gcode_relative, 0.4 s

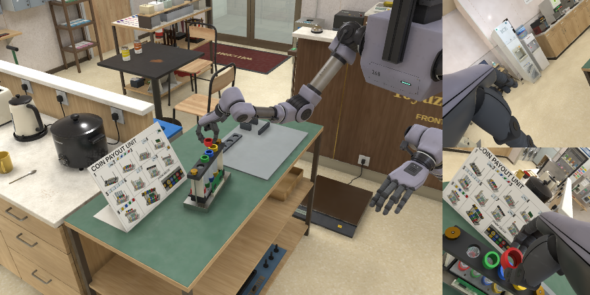R 604 -432 278, 0 0 -100, 55 -83 0, 30, tips 14 23 124, 22 69 125, 5 68 125, -12 42 56, -28 40 51. L 472 293 368, 34 -4 -94, -94 -3 -34, 96, tips 15 12 123, 26 -105 124, 5 -106 125, -16 -106 122, -40 -102 103. Base. Camera 1346 737 1116, -48 -70 -53, -81 58 -3

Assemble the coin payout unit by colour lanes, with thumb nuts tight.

T1 G91 G1 X0.3 Y0.2 Z0.2 A-0.1 B0.2 C0.0 S15.8
M100 (base) 21.9 3.2 3.2
